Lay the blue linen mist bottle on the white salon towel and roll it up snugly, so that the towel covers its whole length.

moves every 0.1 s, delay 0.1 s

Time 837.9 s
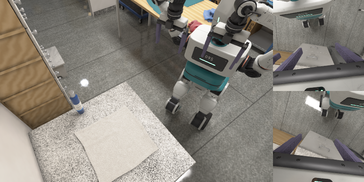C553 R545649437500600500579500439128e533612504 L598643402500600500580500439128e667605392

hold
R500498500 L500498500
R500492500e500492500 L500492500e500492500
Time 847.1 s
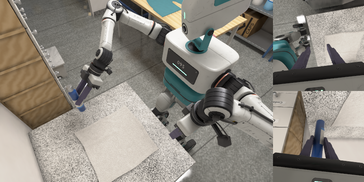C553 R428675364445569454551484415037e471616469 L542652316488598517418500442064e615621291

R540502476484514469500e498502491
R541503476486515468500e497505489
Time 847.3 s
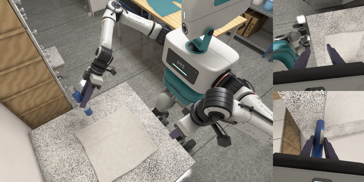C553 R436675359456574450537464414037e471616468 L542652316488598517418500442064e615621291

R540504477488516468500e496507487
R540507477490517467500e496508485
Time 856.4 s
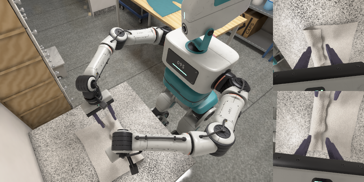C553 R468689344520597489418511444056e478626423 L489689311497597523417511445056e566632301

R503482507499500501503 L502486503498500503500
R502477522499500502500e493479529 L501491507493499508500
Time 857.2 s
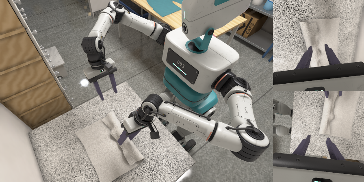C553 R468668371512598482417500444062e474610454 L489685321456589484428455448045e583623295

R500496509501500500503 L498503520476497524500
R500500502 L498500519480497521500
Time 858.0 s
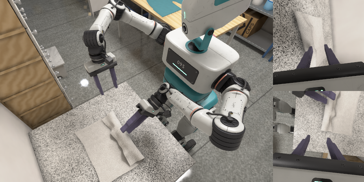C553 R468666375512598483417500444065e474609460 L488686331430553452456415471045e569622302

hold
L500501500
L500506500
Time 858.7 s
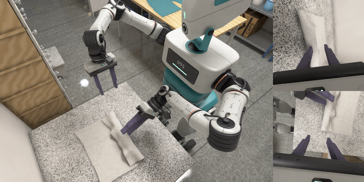C553 R468666375512598483417500444065e474609460 L488691330430553453456415471045e568624302

L488495492e503498499
L484492489e504497498
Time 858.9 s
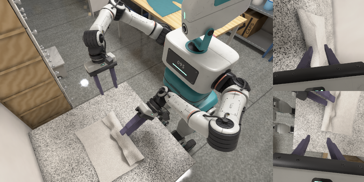C553 R468666375512598483417500444065e474609460 L486691329430553453456415471045e568624302

L483493489e503498498
L482496488e502499499
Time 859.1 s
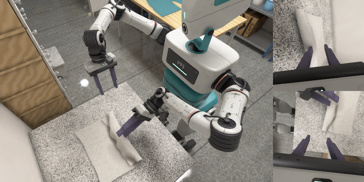C553 R468666375512598483417500444065e474609460 L484689327430553453456415471045e569624302

L481498487
L481501487
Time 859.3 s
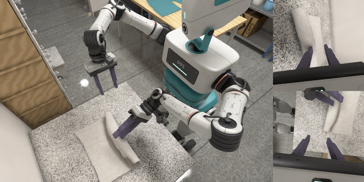C553 R468666375512598483417500444065e474609460 L479688324430553452456415471045e569623302

L481504487
L481506487
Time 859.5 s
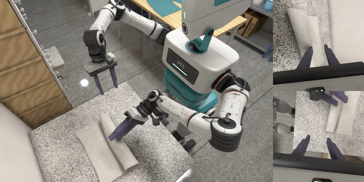C553 R468666375512598483417500444065e474609460 L474688321430553452456415471044e569624302

L482507488
L482507488
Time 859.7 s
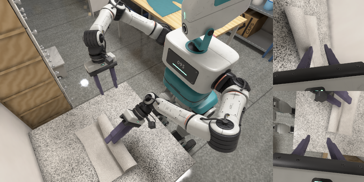C553 R468666375512598483417500444065e474609460 L470688318430553452456415471044e568625302

L482508488e495503502
L482509489
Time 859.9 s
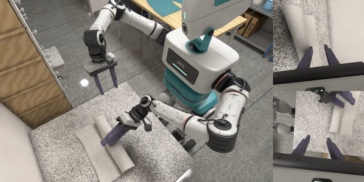C553 R468666375511598483417500444065e474609460 L467689316430553452456415471044e567627302

L483509489
L482509488
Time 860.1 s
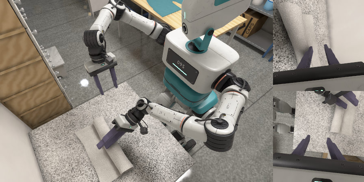C553 R468666375511598483417500444065e474609460 L462690313430552452456415471044e566627303

L482509488
L482509488
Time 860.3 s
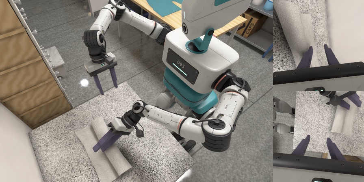C553 R468666375511598483417500444065e474609460 L458691310430553452456415471044e564629303

L483508489
L488499493
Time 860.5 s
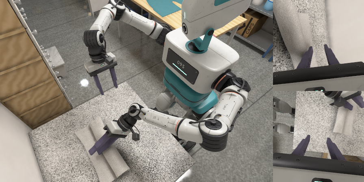C553 R468666375511598483417500444065e474609460 L455692308430553452456415471044e563630304

L497489499
L515480511e509484498
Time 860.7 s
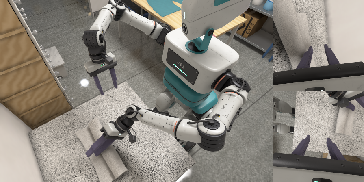C553 R468666375512598483417500444065e474609460 L452692306430553453456415470045e562631305

L532478521e516478495
L541487526e516484494
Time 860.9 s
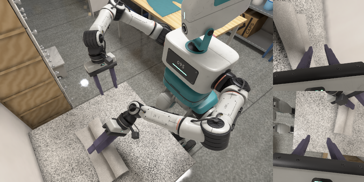C553 R468666375512598483417500444065e474609460 L456687309430553453456415471045e563628304

L540497526e512491495
L525502516
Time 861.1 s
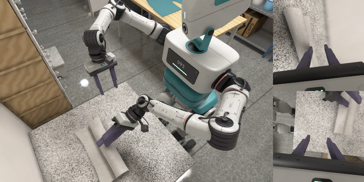C553 R468666375512598483417500444065e474609460 L466685315429553453456415471045e567624303

hold
L501501501
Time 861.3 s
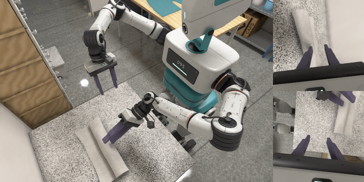C553 R468666375512598483417500444065e474609460 L470685318429552453456415471045e569623302

hold
L500501501
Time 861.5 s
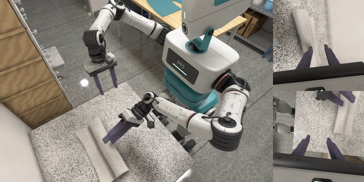C553 R468666375512598483417500444065e474609460 L470685318429553453456415471045e569623302

L501506501
L502512501
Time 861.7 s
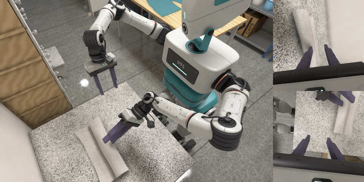C553 R468666375512598483417500444065e474609460 L470685318429553453456415471045e569623302

L502514501
L501512501
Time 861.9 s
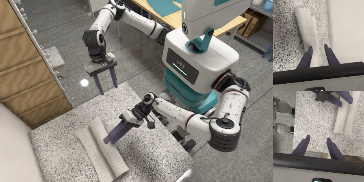C553 R468666375512598483417500444065e474609460 L470688318430553453456415471045e568624302

L495504497
L488496492
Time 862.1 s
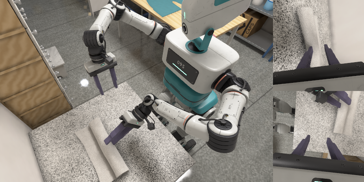C553 R468666375512598483417500444065e474609460 L470691319430553453456415471045e567626302

L484493490
L483493489
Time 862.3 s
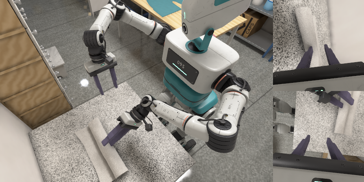C553 R468666375512598483417500444065e474609460 L467689316430553452456415471045e567626302

L483495488e497498503
L482497488e496498504
